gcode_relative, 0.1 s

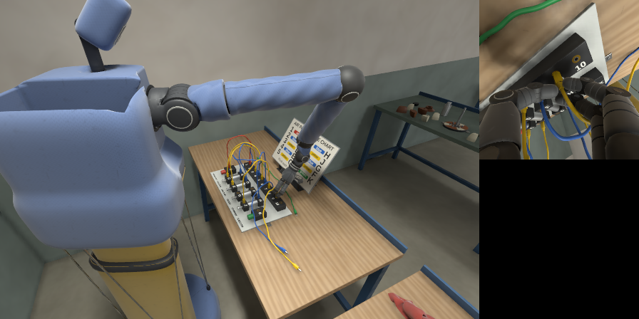R 269 -630 922, -15 52 -84, -91 26 33, 0, tips 0 -13 158, 15 14 159, -15 4 158. Base. Camera -722 -425 1847, 82 -1 -57, -3 -100 -2

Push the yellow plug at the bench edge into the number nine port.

G91 G1 X0.0 Y0.6 Z-1.2
